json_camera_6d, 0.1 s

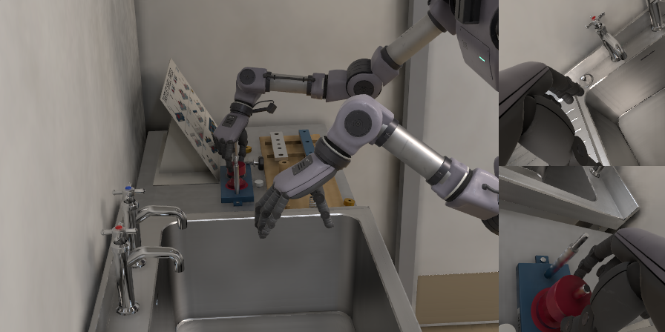R -42 -6 2116, 2 92 39, -57 33 -75, 31, tips 14 14 124, 23 74 126, 5 45 63, -12 43 56, -28 40 51. L 81 101 1340, 3 92 40, 100 -4 3, 96, tips 15 12 123, 26 -105 124, 5 -106 125, -16 -106 122, -40 -102 103. Base. Camera 923, -3 -92 -40
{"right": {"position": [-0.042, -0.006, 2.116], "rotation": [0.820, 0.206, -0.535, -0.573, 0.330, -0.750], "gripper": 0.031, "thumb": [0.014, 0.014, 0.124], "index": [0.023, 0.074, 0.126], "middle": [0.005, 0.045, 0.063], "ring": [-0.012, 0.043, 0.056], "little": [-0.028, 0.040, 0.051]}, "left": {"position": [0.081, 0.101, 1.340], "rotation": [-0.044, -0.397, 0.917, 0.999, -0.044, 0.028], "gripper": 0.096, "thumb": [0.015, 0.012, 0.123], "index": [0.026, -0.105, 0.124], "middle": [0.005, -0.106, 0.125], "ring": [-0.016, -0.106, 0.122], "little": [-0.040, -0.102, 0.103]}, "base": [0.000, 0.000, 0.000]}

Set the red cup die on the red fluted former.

{"right": {"position": [-0.042, -0.001, 2.119], "rotation": [0.819, 0.212, -0.534, -0.574, 0.330, -0.749], "gripper": 0.015, "thumb": [0.016, 0.030, 0.122], "index": [0.022, 0.057, 0.122], "middle": [0.005, 0.045, 0.063], "ring": [-0.012, 0.042, 0.056], "little": [-0.027, 0.040, 0.051]}, "left": {"position": [0.081, 0.101, 1.340], "rotation": [-0.044, -0.397, 0.917, 0.999, -0.044, 0.029], "gripper": 0.096, "thumb": [0.015, 0.012, 0.123], "index": [0.026, -0.105, 0.124], "middle": [0.005, -0.106, 0.125], "ring": [-0.016, -0.106, 0.122], "little": [-0.040, -0.102, 0.103]}, "base": [0.000, 0.000, 0.000]}
